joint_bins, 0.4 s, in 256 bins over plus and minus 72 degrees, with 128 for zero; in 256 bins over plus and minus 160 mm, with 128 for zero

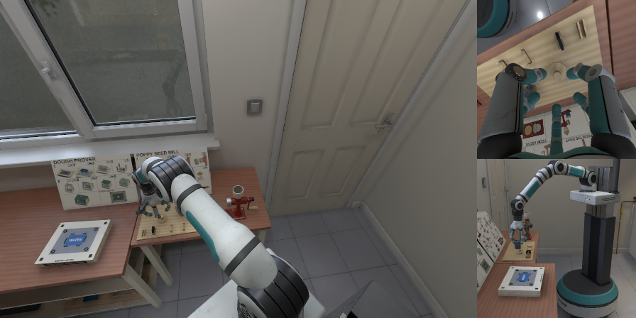R joints -7 69 62 0 49 24, 732 81 846, 0 0 -100, 95 -30 0, 64, tips 0 -40 147, 38 -12 147, 23 33 146, -24 33 146, -38 -13 147. Torso joints 778. Base. Camera 9 135 1731, 58 -47 -67, -63 -78 0

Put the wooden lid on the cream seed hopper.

128 138 121 128 126 128 105 128 128 128 128 128 128 128 128 128 128 128 128 128 128 128 128 128 128 128
